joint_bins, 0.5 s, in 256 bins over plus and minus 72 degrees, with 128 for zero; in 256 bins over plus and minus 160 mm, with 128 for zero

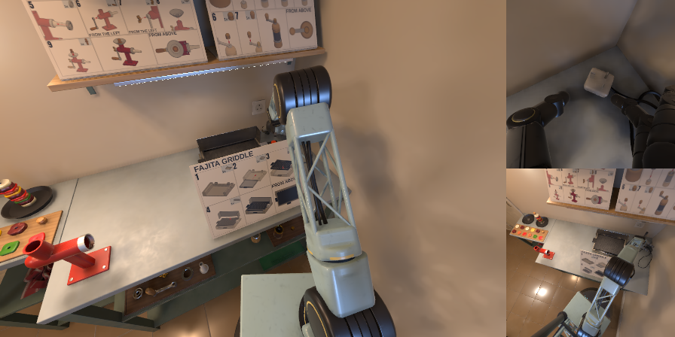R joints -13 46 -13 85 -6 15 112, 980 34 25, 58 -12 -81, -17 -99 2, 74, tips 0 -50 176, 30 124 158, 0 47 178, -30 125 157. Torso joints 410. Base. Camera 20 201 703, 69 -2 -72, -3 -100 0

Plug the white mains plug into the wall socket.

108 140 101 115 131 146 167 30 128 141 126 128 122 133 128 110 124 128 125 131 128 128 128 128
